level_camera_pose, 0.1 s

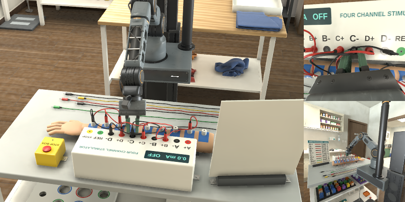R -67 894 1191, 0 86 -50, -100 0 0, 20. Base. Camera 1035, 0 54 84, 100 0 0
R483724548500586450400500500020 B500500500

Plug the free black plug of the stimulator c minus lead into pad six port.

R483719551500587450400501501020
